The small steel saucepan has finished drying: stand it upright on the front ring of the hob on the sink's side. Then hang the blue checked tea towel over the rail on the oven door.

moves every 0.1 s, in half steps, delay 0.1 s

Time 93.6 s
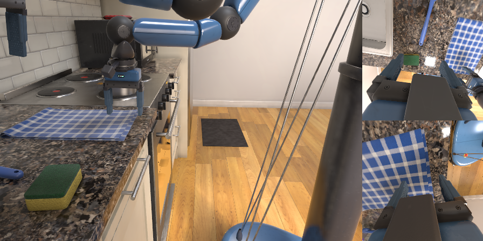C522 R460570428496600500600504497080e536507459 L425520359483599501508500600094e508493366

R483528500500498500500
R487536501
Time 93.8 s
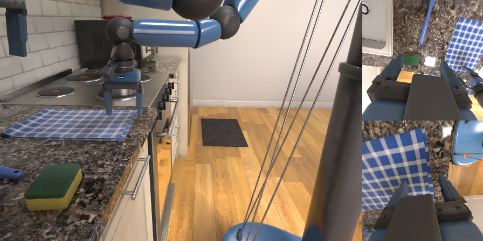C522 R459572428496600500600504497080e535507459 L425520358483599501508500600094e508493366

R494534500
R498522501
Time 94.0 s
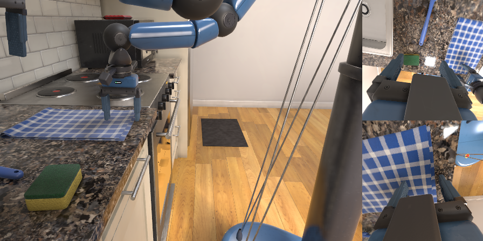C522 R457576428496600500600504498080e533505458 L425520358483599501508500600094e508493366

R501514502
R503512501
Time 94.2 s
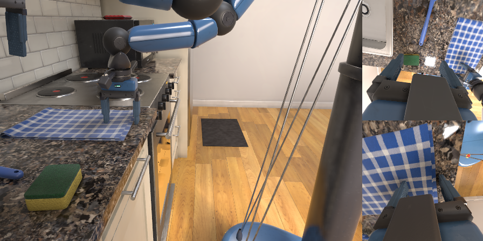C522 R457577428496600500600504498080e532504458 L425520358483599501508500600094e508492366

R503510501
R503508501
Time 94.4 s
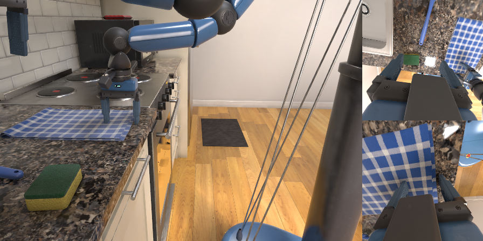C522 R457577428496600500600504498080e531504458 L425520358483598501508500600094e508493366

hold
hold
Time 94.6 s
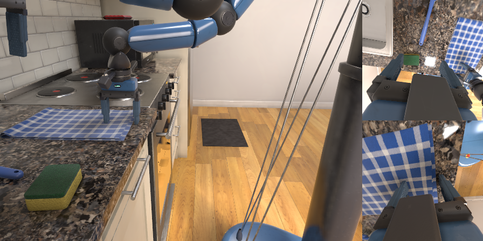C522 R457577428496600500600504498080e532504458 L425520358483599501508500600094e508493366

hold
hold
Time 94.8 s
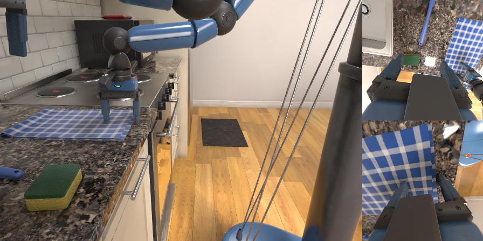C522 R457577428496600500600504498080e532504458 L425520358483599501508500600094e508493366

hold
R498506501500500500478
R492506501500500500465
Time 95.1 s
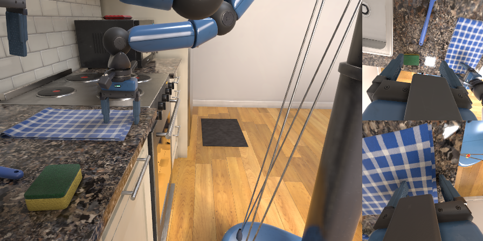C522 R457577428496600500600504498080e532504458 L425520358483599501508500600094e508493366

R487506501
R486506501501500502460
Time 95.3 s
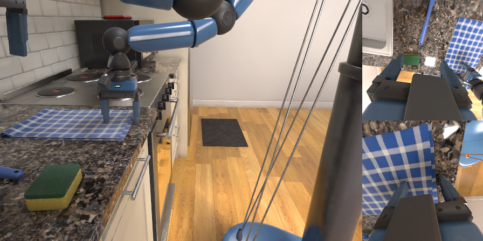C522 R456577428496600500600504498078e531503458 L425520358483599501508500600094e508493366

R488506503501500502490
R490506502501500502490
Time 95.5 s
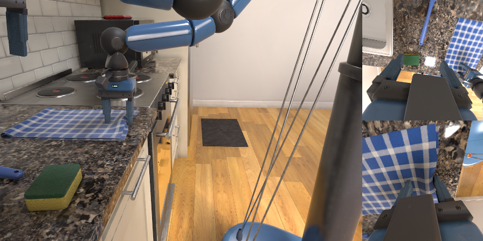C522 R454577428495600500600505498049e530502458 L425520358483599501508500600094e508493366

R490506502499500503490
R486506501500500506490
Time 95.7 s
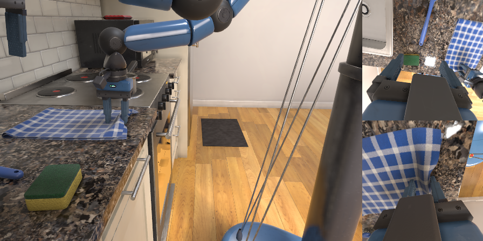C522 R452577428494600500600506498046e529501457 L425520358483599501508500600094e508493366

R481506501501500513490
R475506501500500522490
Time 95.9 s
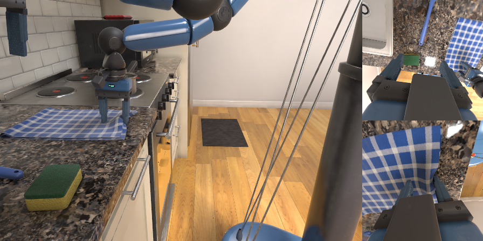C522 R452577428492600500600508498055e528501457 L425520358483598501508500600094e508493366

R479506502500500517460
hold
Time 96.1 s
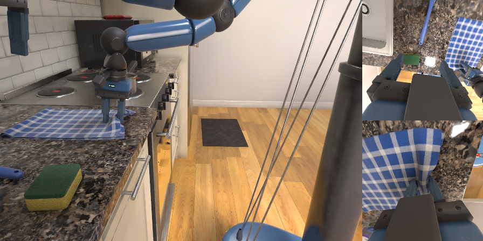C522 R450577428485599500599515498029e530503458 L425519358483598501508500600094e508493366

hold
R496510501
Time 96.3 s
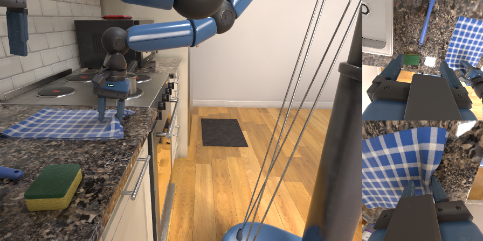C522 R449576428484599500599516498037e531503458 L425520358483599501508500600094e508492366

hold
hold
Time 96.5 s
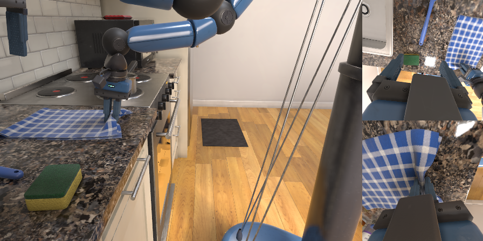C522 R448577428483598500598517498009e531503458 L425520358483599501508500600094e508492366

hold
hold
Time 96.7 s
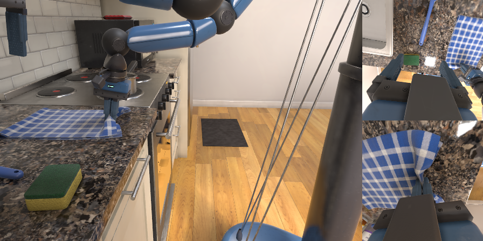C522 R448577428482598500598518498007e531503458 L425520358483599501508500600094e508492366

hold
hold
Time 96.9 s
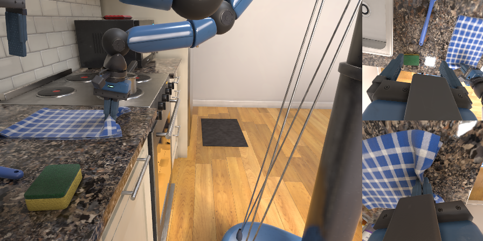C522 R448577428482598500598518498007e531503458 L425520358483599501508500600094e508492366

R504482500501500502500
R505452502500500504500
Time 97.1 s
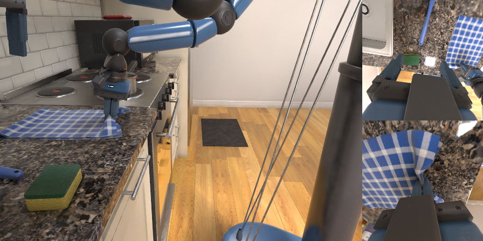C522 R448577428482598500598518498007e531503458 L425520358483599501508500600094e508492366

R505418502499498509500
R507392501501498513500
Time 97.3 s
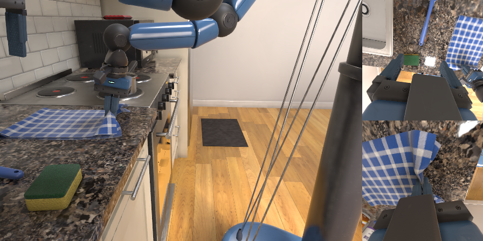C522 R448572428480598500598520498007e534506459 L424520358483599501508500600094e508493366

R512380502501500514500
R514376503501500514500
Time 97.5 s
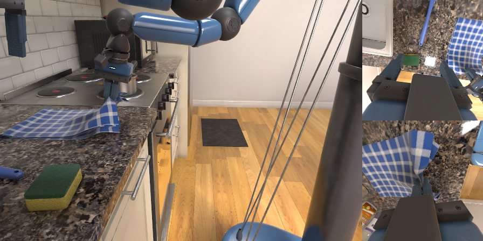C522 R449560429475597500597525499007e537509460 L424520358483599501508500600094e508493366

R519376505502500516500
R528380506500500517500
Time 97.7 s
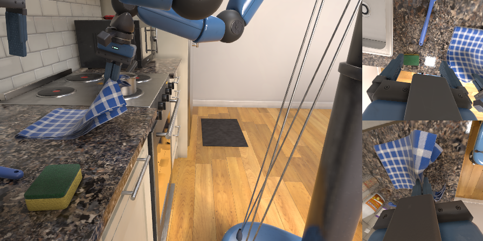C522 R450547429469595500595531499007e539510460 L425520358483599501508500600094e508492366

R540384508501500519500
R554390511501500519500
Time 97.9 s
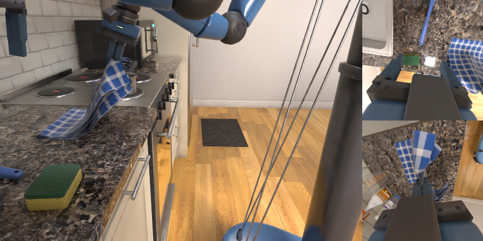C522 R453533430463593500593537499007e541511460 L425520358483599501508500600094e508492366

R567402516502500521500
R580420522501498519500
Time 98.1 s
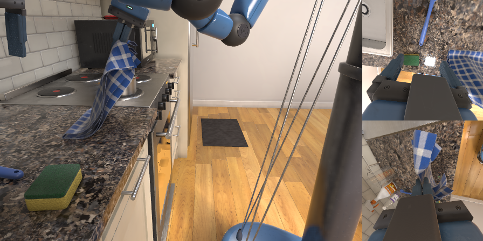C522 R459521431456590500590544499007e544513460 L424520358483599501508500600094e508492366

R591466533501494514500
R598518541503490507500
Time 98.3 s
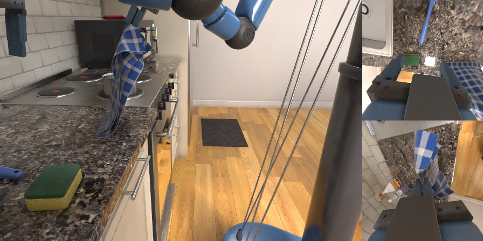C522 R467512433450586500586550500007e549516461 L424520358483599501508500600094e508492366

R596552546503488503500
R591570544503486501500
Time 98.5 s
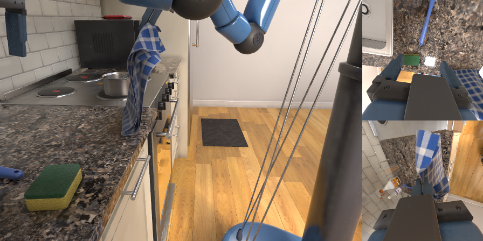C522 R478514437447585499585553504007e559520466 L425520358483599501508500600094e508492366

R591576544504486499500
R588576542504488499500
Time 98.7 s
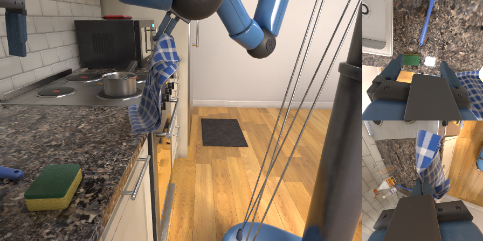C522 R488521442446584497584554508007e572525473 L425520358483599501508500600094e508492366

R587574545506484500500
R586570548509478501500
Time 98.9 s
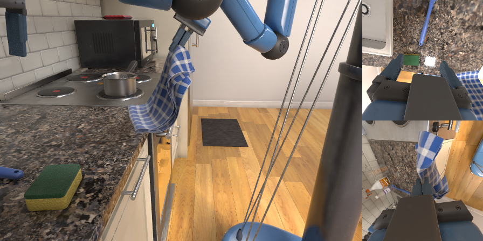C522 R498530447447585496584553513007e586526481 L424520359483599501508500600094e508492366

R575560558517464500500
R561548566527450498500
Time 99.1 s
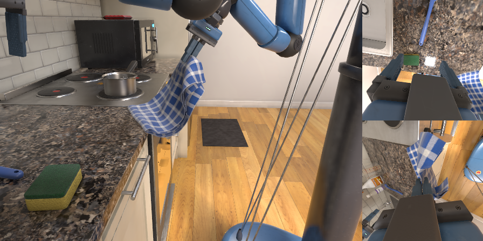C522 R507538452447585494582552522007e601524489 L425520358483599501508500600094e508492366

R542530567532444500500
R527518562535442501500
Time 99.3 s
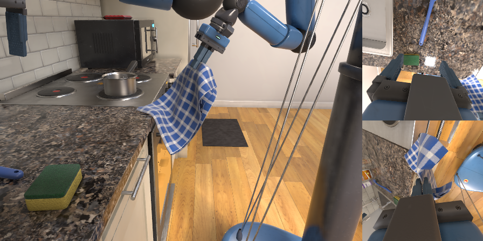C522 R514543460449586493577549541007e614521491 L425520358483599501508500600094e508492366

R517510560535442501500
R510504558534442499500
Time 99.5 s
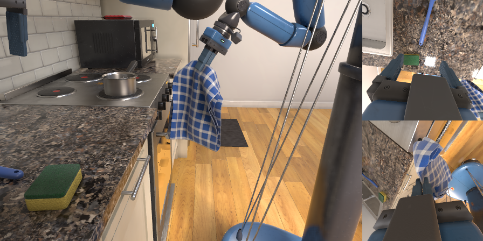C522 R518545467450586493565543563007e621519489 L425520359483599501508500600094e508492366

R508500557537442500500
R506500558537442500500
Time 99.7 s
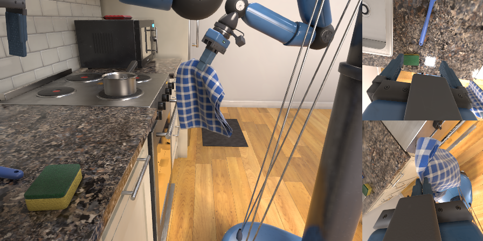C522 R519546474452587493549534580007e623518484 L425520358483599501508500600094e508493366

R506500558537440500500
R506498558537440500500
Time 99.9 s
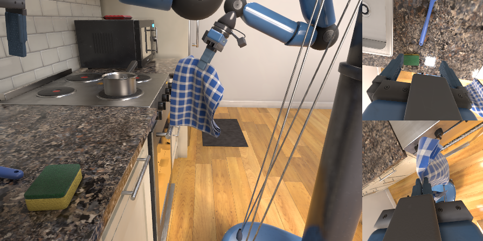C522 R520546480453588495530522593007e623518478 L425520358483599501508500600094e508493366

R506498558537442500500
R505500556535442501500
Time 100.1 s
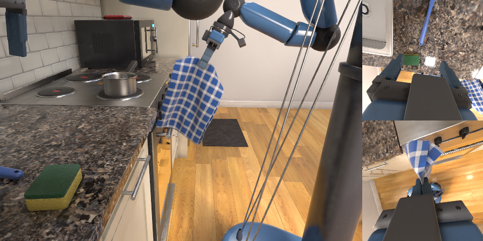C522 R520546486454589496508509599007e622518473 L425520358483599501508500600094e508493366

R505500550532448500500
R505500528519468499500
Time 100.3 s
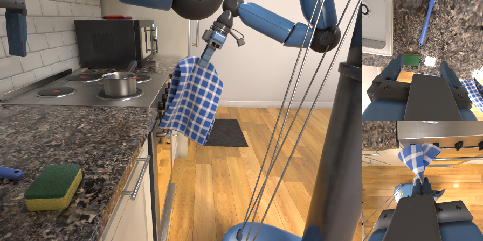C522 R521546493454589497486496599007e619519469 L425520358483599501508500600094e508493366

R502498510
R501498502503498501500
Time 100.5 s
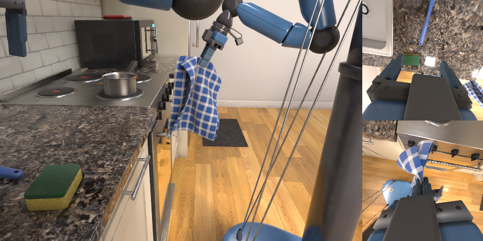C522 R521546496455589499473488596007e618519467 L425520358483599501508500600094e508493366

hold
hold
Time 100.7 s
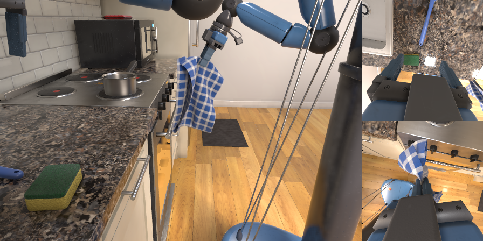C522 R521546497454589499473487595007e617519467 L425520358483599501508500600094e508493366

hold
hold
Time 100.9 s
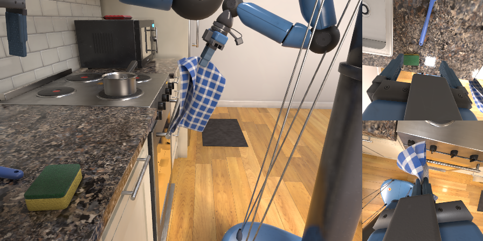C522 R521546497454589499473487595007e618519467 L425520358483599501508500600094e508493366

hold
hold
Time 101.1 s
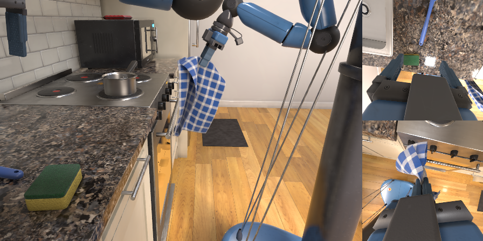C522 R521546497454589499473487595007e618519467 L425520358483599501508500600094e508493366

hold
hold
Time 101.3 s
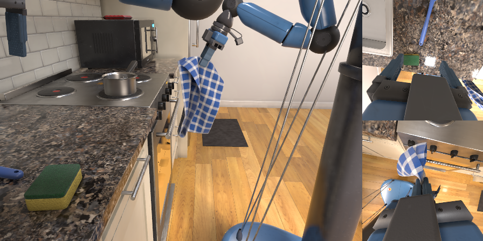C522 R521546497454589499473487595007e618519467 L425520358483599501508500600094e508493366

hold
hold
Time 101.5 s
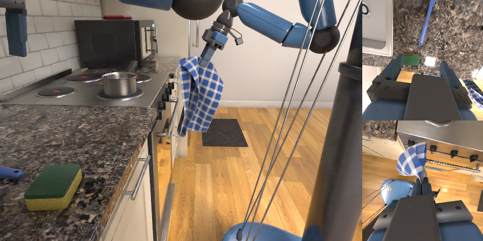C522 R521546497454589499473487595007e618519467 L425520358483599501508500600094e508493366

hold
hold
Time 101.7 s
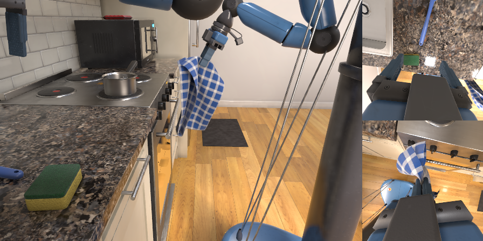C522 R521546497454589499473487595007e618519467 L425520358483599501508500600094e508493366

hold
hold
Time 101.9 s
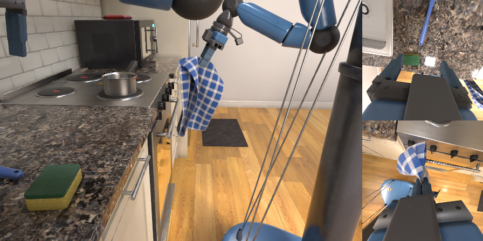C522 R521546497454589499473487595007e618519467 L425520358483599501508500600094e508493366

hold
hold
